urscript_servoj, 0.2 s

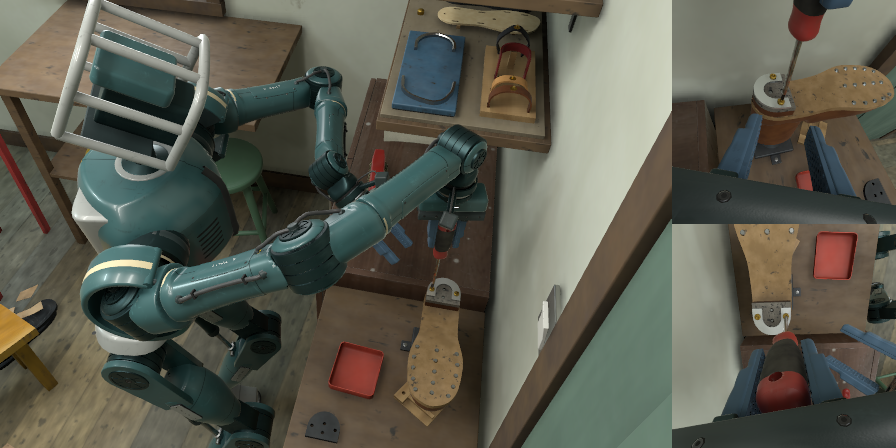R joints 120 6 -113 55 -57 94 134, 550 -57 370, 0 -5 -100, -100 0 0, 33. L joints 82 34 -83 124 -141 66 64, 479 -11 281, 67 -47 -57, -56 -83 1, 41. Torso joints 390. Base. Camera 367 -731 1186, -1 65 -76, 100 2 0
servoj([2.0961, 0.1039, -1.9766, 0.9666, -0.9908, 1.6442, 2.3366]) # right
rq_move(180) # right
servoj([1.4395, 0.5879, -1.4521, 2.1628, -2.4647, 1.1474, 1.1166]) # left
rq_move(159) # left
set_torso([0.390])
set_base([0.000, 0.000, 0.0000])

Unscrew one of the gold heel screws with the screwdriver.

servoj([2.0778, 0.1182, -1.9534, 0.9914, -1.0256, 1.6307, 2.1458]) # right
rq_move(255) # right
servoj([1.4392, 0.5881, -1.4523, 2.1620, -2.4645, 1.1467, 1.1161]) # left
